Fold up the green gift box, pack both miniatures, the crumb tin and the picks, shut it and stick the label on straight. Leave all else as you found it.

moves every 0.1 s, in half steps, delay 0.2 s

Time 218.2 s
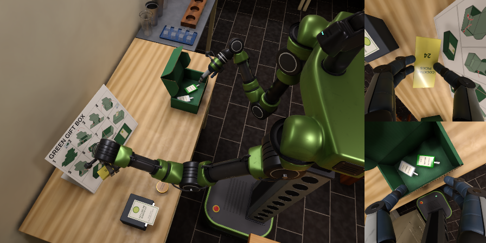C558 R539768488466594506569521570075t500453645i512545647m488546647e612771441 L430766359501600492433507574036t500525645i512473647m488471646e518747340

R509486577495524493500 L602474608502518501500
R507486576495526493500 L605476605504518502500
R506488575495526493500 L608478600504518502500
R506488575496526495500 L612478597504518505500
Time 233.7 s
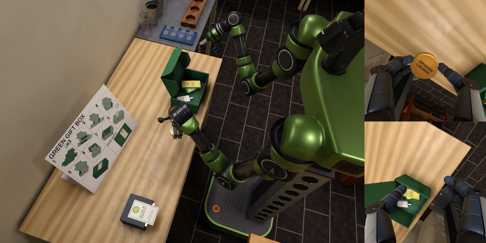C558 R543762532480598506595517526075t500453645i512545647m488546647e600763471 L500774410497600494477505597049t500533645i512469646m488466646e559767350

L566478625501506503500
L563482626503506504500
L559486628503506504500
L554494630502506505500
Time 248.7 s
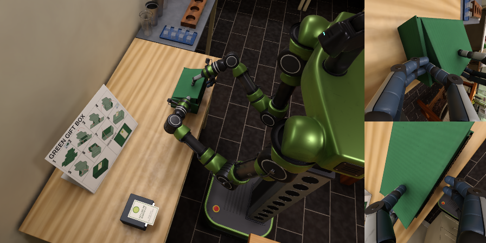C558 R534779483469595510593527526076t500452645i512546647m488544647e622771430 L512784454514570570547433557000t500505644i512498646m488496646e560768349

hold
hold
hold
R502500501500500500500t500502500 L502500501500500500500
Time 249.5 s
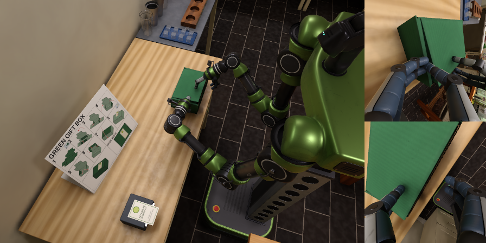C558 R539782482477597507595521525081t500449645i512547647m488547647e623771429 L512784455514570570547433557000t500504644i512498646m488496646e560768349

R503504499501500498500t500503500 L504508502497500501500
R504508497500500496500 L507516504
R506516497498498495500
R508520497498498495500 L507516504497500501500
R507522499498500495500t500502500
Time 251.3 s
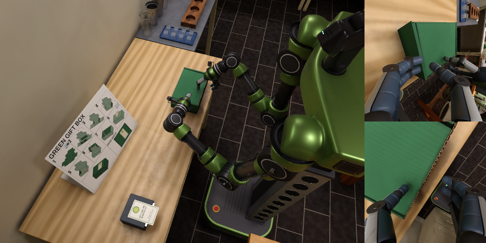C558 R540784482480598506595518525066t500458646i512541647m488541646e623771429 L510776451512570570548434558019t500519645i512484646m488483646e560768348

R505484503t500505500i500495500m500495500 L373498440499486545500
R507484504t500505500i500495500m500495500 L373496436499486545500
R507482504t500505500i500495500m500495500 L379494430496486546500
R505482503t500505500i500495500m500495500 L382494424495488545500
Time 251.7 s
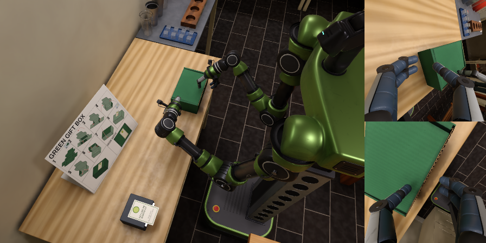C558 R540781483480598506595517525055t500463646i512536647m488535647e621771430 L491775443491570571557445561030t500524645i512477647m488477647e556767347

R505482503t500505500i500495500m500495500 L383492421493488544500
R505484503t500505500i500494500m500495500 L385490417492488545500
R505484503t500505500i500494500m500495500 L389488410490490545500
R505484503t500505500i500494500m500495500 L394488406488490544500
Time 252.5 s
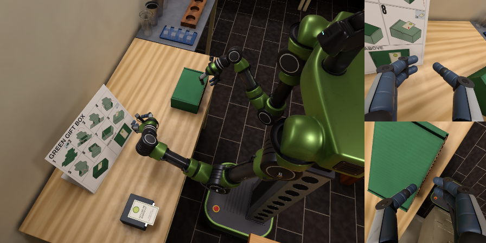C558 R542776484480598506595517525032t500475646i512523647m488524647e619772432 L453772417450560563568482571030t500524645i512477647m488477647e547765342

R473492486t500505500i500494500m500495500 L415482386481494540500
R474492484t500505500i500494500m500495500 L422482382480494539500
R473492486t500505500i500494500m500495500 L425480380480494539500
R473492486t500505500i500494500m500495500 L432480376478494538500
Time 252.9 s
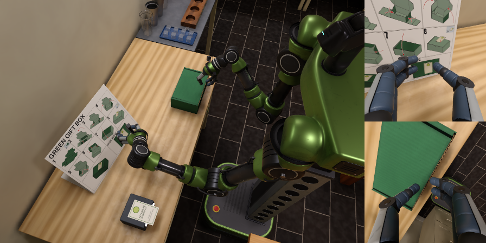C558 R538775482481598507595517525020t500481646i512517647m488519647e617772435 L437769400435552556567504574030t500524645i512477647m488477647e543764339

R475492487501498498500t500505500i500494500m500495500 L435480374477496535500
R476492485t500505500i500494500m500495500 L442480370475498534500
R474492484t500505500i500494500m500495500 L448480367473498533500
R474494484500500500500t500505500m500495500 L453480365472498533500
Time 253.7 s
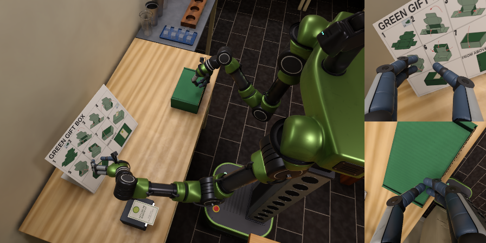C558 R529773478482598507595515526000t500493646i512505647m488508647e612772438 L416763358416535542554548569030t500524645i512477647m488477647e536761328

R474494484t500522487i500483491m500483491 L485484357467502524500
R474496484t500515492i500488494m500489495 L492484356466502523500
R475496487t500507497i500493497m500495498 L498486357467502521500
R475496487t500499500i500499499m500501500 L505486356465504520500
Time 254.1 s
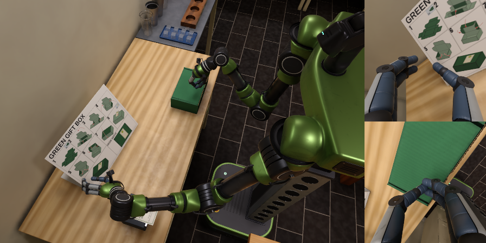C558 R524772475482598507595515526000t500498644i512502646m488503645e610771439 L412760335412529537546567558030t500524645i512477647m488477647e534759321

R475496487t500498501i500501500m500502501 L512488357464504517500
R474496484500502500500 L519490356463506515500
R474494484t500499500 L527492358464506513500
R473494486 L533492359465506511500
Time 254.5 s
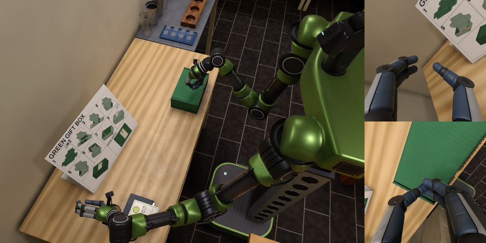C558 R520771473482598507595515526000t500496644i512503646m488504645e607771440 L412758312409525534539581543030t500524645i512477647m488477647e533757313

R474496489 L539492360466506509500
R474496489499500502500i500499500 L546494361465506506500
R473494491 L553496365467508503500
R475494491m500499500 L558498368467508503500
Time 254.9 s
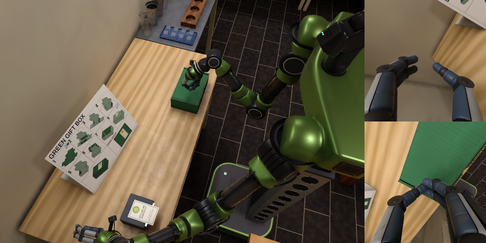C558 R515771471483598507596515525000t500495644i512504646m488505646e604771441 L416758289409526533534591525030t500524645i512477647m488477647e533755305

R475496491498502504500t500501500 L565498372468508501500
R473496491 L571500373469508499500
R473494491 L577500375468510497500
R475494491501500503500 L576500384471510496500
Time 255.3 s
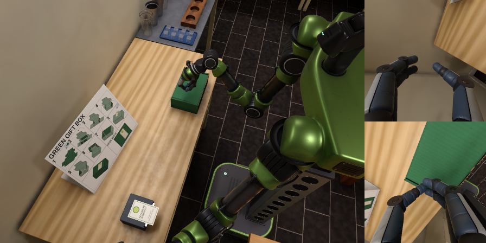C558 R511770469482598507596516525000t500495644i512503646m488505646e601770442 L425758267410530532533594506030t500524645i512477647m488477647e535752297

R483496493 L559500418480506496500
hold
hold
Ri500499499 L505498498
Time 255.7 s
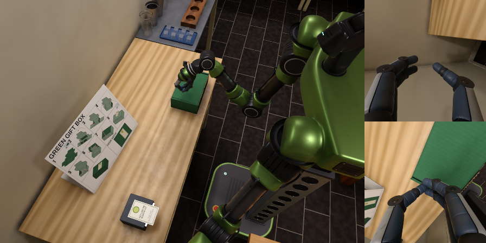C558 R506769467481598507595517524000t500495644i512503646m488505646e598770443 L436758248412536532534593489030t500524645i512477647m488477647e538750289

hold
hold
hold
hold
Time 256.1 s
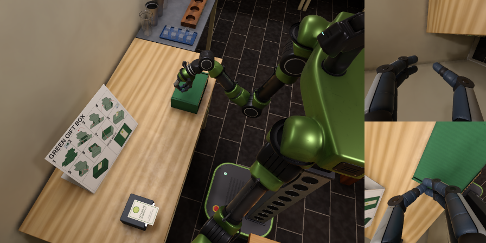C558 R506769467480598507595517524000t500495644i512503646m488505646e598770443 L438758246413537531535593488030t500524645i512477647m488477647e538750288

L504496502
L504496505
hold
hold
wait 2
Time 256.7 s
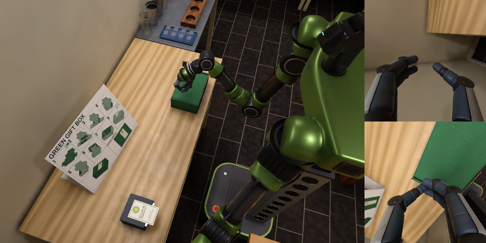C558 R506769467480598507595517524000t500495644i512503646m488505646e598770443 L438758246413537531535593488030t500524645i512477647m488477647e538750288

B499497500
B497490500
B495479501
Rt500501500i500498500 B492467501
B489457502
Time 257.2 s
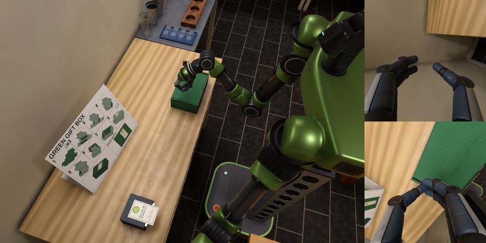C558 R507769469481598507595517524000t500495644i512503646m488505646e599770444 L439759248413537531535593488030t500524645i512477647m488477647e539750290

B487449502
B485442502
B484438502
L501500498 B484437502
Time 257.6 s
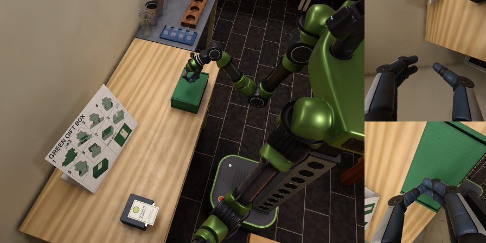C558 R518769486480598507595517525000t500495645i512503646m488505646e608770459 L451758265412537530535593488030t500524645i512477647m488477647e550750305

B484437502
Ri500499499 B484438503
B485442503
B487449502
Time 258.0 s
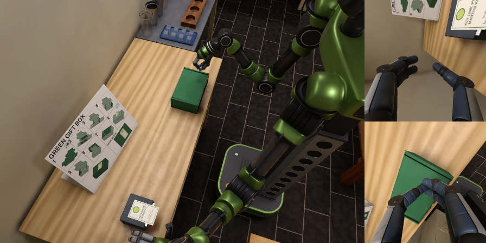C558 R532769508480598507595517525000t500495645i512503646m488505646e623770482 L467758287412537530535593488030t500524645i512477647m488477647e565750327

B489458501
B492467501
B494478501
B497489500
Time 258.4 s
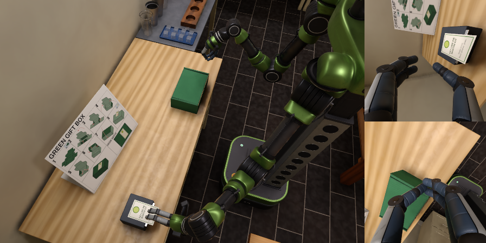C558 R544769527480598506595518526000t500495645i512503646m488505646e635770501 L480758304412537529535593488030t500524645i512477647m488477647e578750346

hold
hold
hold
hold
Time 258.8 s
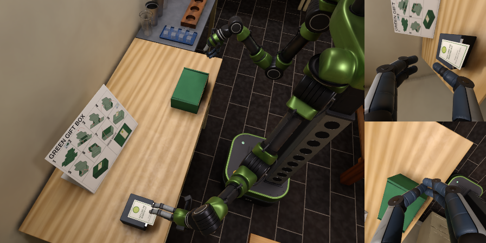C558 R546769530480598507595517526000t500495645i512503646m488505646e638770507 L482758308412537529535593488030t500524645i512477647m488477647e581750352

hold
hold
hold
hold
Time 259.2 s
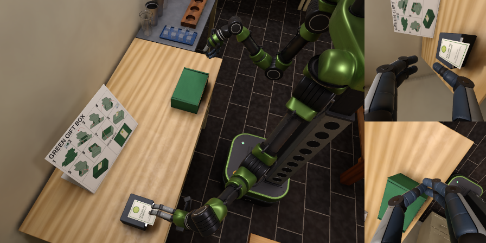C558 R546769529480598507595517526000t500495645i512503646m488505646e638770507 L482758307412537529535593488030t500524645i512477647m488477647e581750351

hold
hold
hold
hold
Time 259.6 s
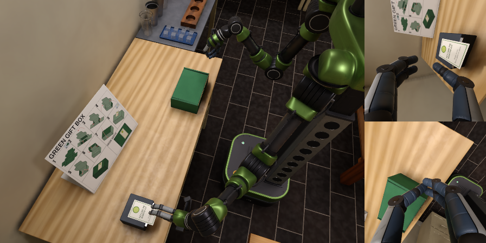C558 R546769529480598507595517526000t500495645i512503646m488505646e638770507 L482759307412537529535593488030t500524645i512477647m488477647e581750351

R504506502e498506499 L504504502e498506499
R502518501e498518499 L502516501e498518499
R502530501e497530501 L502528501e498528499
R502530501e497532501 L502528501e498530499
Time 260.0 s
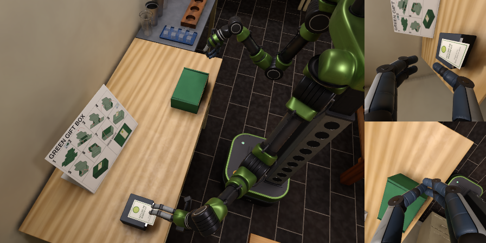C558 R546770529480598507595517526000t500495645i512503646m488505646e638770507 L482759307412537529535593488030t500524645i512477647m488477647e581750352

hold
hold
hold
hold
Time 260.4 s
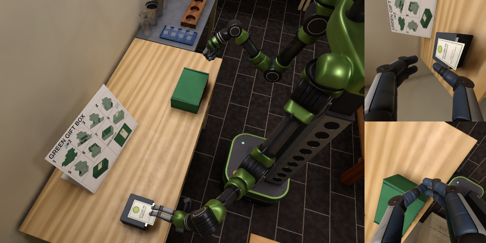C558 R545774529480598507595517526000t500495645i512503646m488505646e638774507 L482763307412537529535593488030t500524645i512477647m488477647e581755351

L515536501504500513500i500501500m500501500
L524574501508498527500t500495499i500505499m500504499
L533606502512498538500t500497500i500503500m500503500
L534610504513498543500t500494499i500505499m500505499
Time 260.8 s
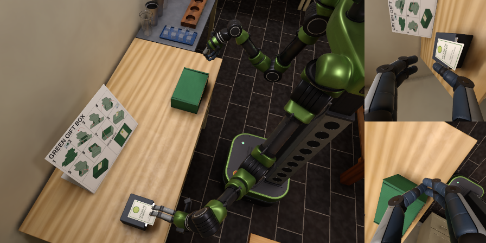C558 R546774529480598507595517526000t500495645i512503646m488505646e638774507 L482766307411534530533594489029t500524645i512477647m488478647e582755352

L521602507513498543500t500500501i500500501m500501500
L504586509512496538500i500499500
L485560510508496527500m500499501
L476538512504498518500t500501500
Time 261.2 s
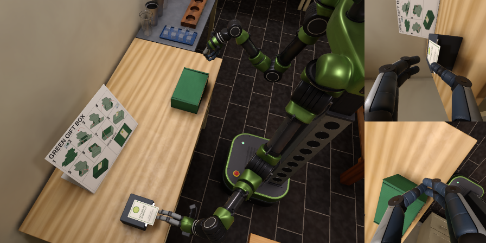C558 R546774529480598507595517526000t500495645i512503646m488505646e638774507 L486782308406511531510599497022t500520645i512481647m488481646e592763357

L469516511m500499500
L472506510
L480498508
hold
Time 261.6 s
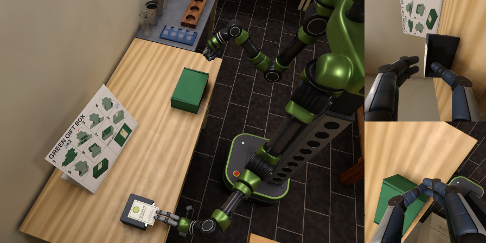C558 R545774529480598507595517526000t500495645i512503646m488505646e638774507 L482789309405500530500600499024t500521645i512480646m488480647e592763358

hold
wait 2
L502498501502500501500t500495500i500505500m500505500
hold
Lt500495500
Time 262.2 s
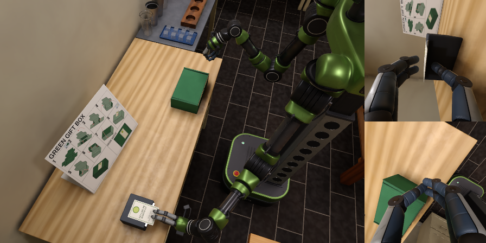C558 R546774529480598507595517526000t500495645i512503646m488505646e638774507 L480789310405500530500600499024t500521645i512480646m488480646e590763358

Lt500495500i500505500m500505500
Lt500495500i500505500m500505500
Lt500495500i500505500
Lt500495500i500505500m500505500
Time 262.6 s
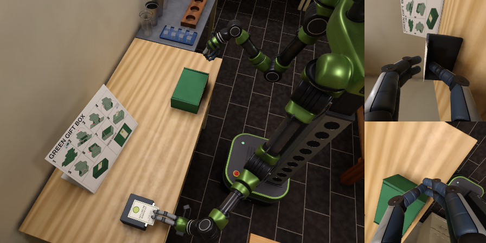C558 R546774529480598507595517526000t500495645i512503646m488505646e638774507 L480789310405500530500600500014t500516645i512485646m488485646e590762358

Lt500495500i500505500m500505500
Lt500495500i500505500m500505500
Lt500496500i500505500m500505500
Lt500498499i500502499m500502499
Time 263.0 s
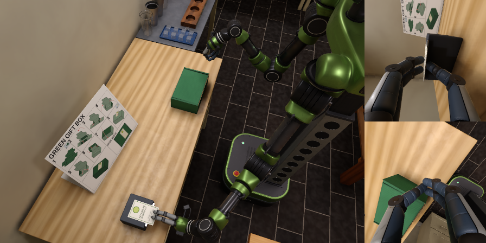C558 R546774529480598507595517526000t500495645i512503646m488505646e638774507 L480789310405500530500600500002t500510645i512491647m488491647e590762358

Lt500494497i500505498m500505498
Lt500490494i500507496m500507496
hold
Lt500489495i500508496m500508496
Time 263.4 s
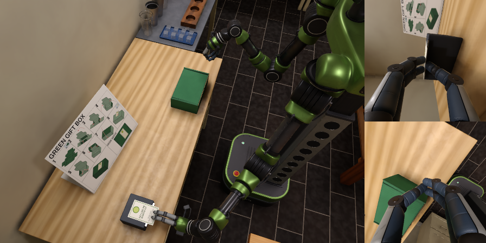C558 R546774529480598507595517526000t500495645i512503646m488505646e638774507 L480789310405500530500600500000t500508646i512493647m488493647e590762358

Li500508497m500508497
Lt500490496
hold
L506492501
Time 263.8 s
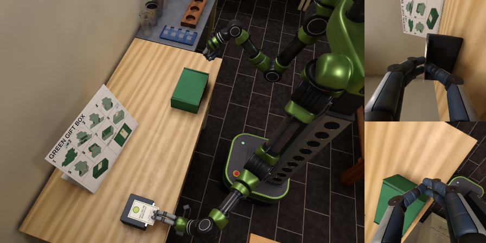C558 R546774529480598507595517526000t500495645i512503646m488505646e638774507 L480789310405500530500600500000t500506645i512493646m488493646e590762358

L509484500
L512476499
L514470498
L515464497
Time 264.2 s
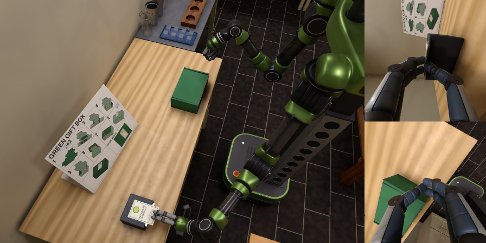C558 R545774529480598507595517526000t500495645i512503646m488505646e638774507 L480788310405500530500600500000t500506645i512493646m488493646e590763358

L513460498498500499500
L514452498497500496500
L517440498497500492500
L522422496497500489500
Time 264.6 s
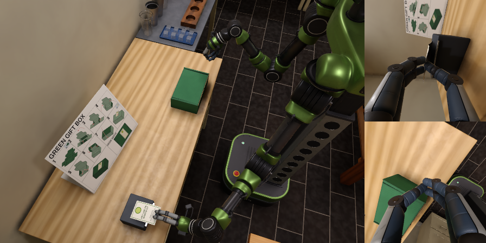C558 R546774529480598507595517526000t500495645i512503646m488505646e638774507 L482782309405500530500600500000t500506645i512493646m488493646e591763358

L531402493496500487500
L529408492496500487500
L521436495
hold
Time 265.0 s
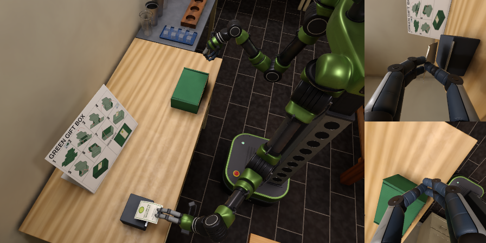C558 R546774529480598507595517526000t500495645i512503646m488505646e638774507 L485770309405507530507600498000t500506645i512493646m488493646e592763358

hold
hold
L504496502
R502500501 L507496508
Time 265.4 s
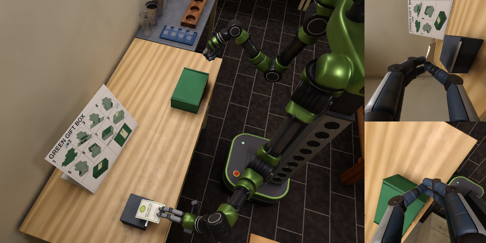C558 R546774529480598507595517526000t500495645i512503646m488505646e638774507 L487765308405510530510599497000t500506645i512493647m488493646e592763357

R495502497498492499500 L514498546
R486504493499486497500 L522498588498500499500
R479506489497480496500 L529500621
R475506487497478496500 L534498638
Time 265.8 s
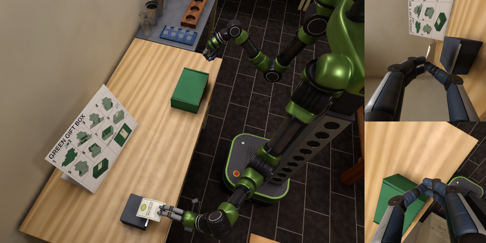C558 R545774529480598506595517528000t500495645i512503646m488505646e638774507 L488765311405510530510599497000t500506645i512493647m488493646e592763358

R475506487497478496500 L535498640
R475502487497476496500 L536498643
R476504485497476496500 L537498641
R476502485497476496500 L537498641
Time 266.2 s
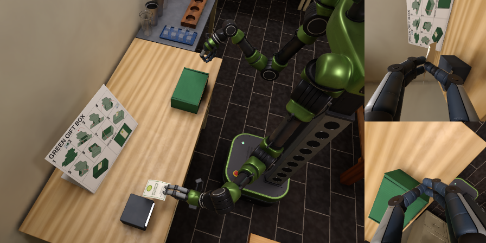C558 R541776527482598503591515539000t500495645i512503646m488505646e634773508 L492765333405511529511599496000t500506645i512493647m488493646e600771372

R476502485496476498500 L537498641500502500500
R476500485496478498500 L534498642
R476500485496478498500 L534498642
R476498485496478498500 L535500640
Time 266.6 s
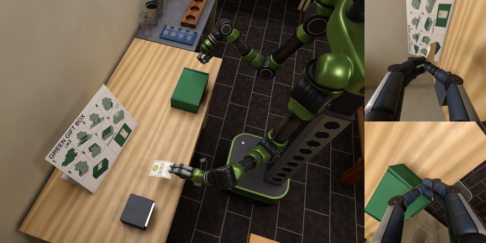C558 R537776524484599499585514550000t500495645i512503646m488505646e629772510 L498765355405511529511599496000t500506645i512493647m488493646e611775385

R478498486496476500500 L538500639
R478496486496476500500 L538500639
R478496486496476500500 L537498641
R479496484496476500500 L535498640501502498500
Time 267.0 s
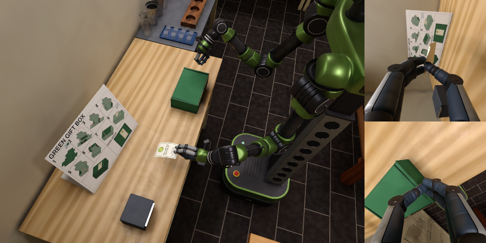C558 R532776522486599495578514561000t500495645i512503646m488505646e624770511 L503765378405512529511599496000t500506645i512493647m488493646e624777395

R477494483496478500500 L535498640
R477494483495478502500 L536500638
R477492483495478502500 L536500638
R479492484495476502500 L536500638
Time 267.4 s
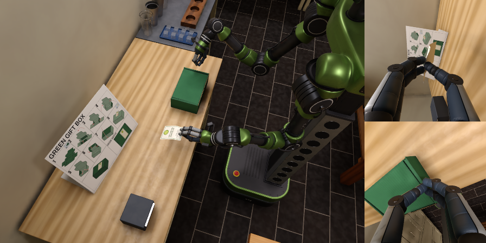C558 R529776519487599491570516570000t500495645i512503646m488505646e619768513 L508765401405513529512599496000t500506645i512493647m488493646e636776397

R480490483495476502500 L535498640
R480490483494478503500 L535498640t500492496i500509496m500508496
R482490484494478503500 L537500641500500500500
R481488485494478503500 L537500641
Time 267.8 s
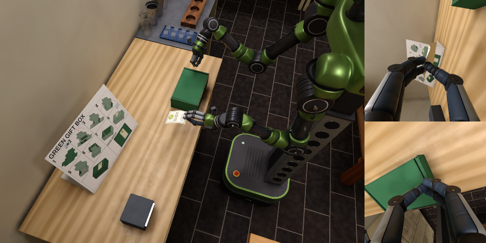C558 R525775516487598487560518578000t500495645i512503646m488505646e615765514 L513766423405513529512599496000t500506645i512493647m488493646e642775392

R482488484494478503500 L537500641
R482486484494478503500 L535498640500502500500
R482486484494478503500 L535498640
R482484484493478505500 L535498640
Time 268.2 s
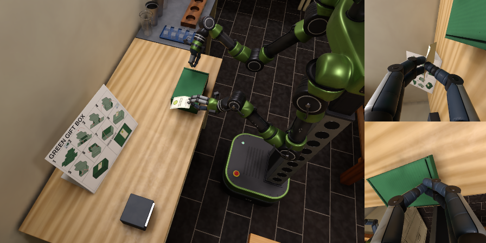C558 R521773514488598482550522584000t500495645i512503646m488505646e610763515 L519766446405513529512599496000t500506645i512493646m488494646e637775386

R482484482493478505500 L535500640
R484482483493478505500 L537500641
R482482482492478507500 L537500641501502498500
R484482483492480507500 L534498633
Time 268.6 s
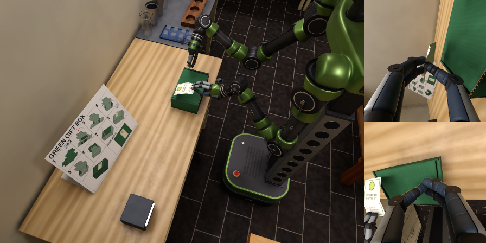C558 R518771511488596477538526588000t500495645i512503646m488505646e606760516 L524766469405513529512599496000t500506645i512493646m488494646e626776391

R490488488495486504500 L527498595
R495492493 L515498553
R499496497499496502500
hold
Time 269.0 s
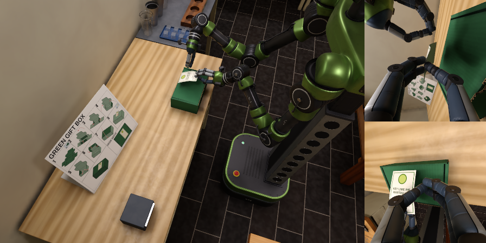C558 R516769509488595472529531591000t500495645i512503646m488505646e603758517 L528766488405513529513599496000t500506645i512493646m488494646e618776403

hold
hold
hold
hold
R502498496 L499498497
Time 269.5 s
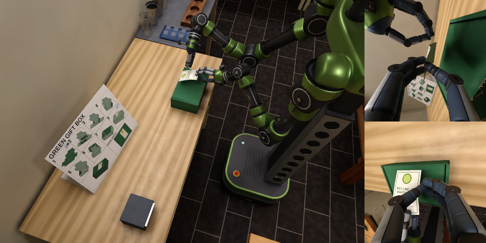C558 R515768509487595471527531591000t500495645i512503646m488505646e602757517 L529766490406514530513599496000t500506645i512493646m488494646e618776405

hold
hold
hold
hold
L505522498497500496500
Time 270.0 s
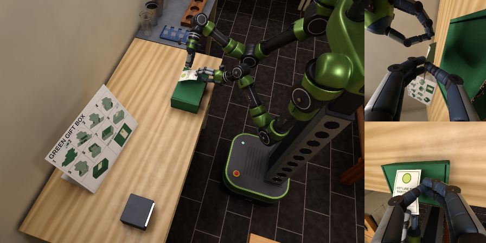C558 R515768508487595471527531591000t500495645i512503646m488505646e602757517 L528766490406514530513599496000t500506645i512493646m488494646e617776405

L508542497497500492500
L512550495495502484500
L513542496492502476500
L514530494489500469500
L513524496489500465500
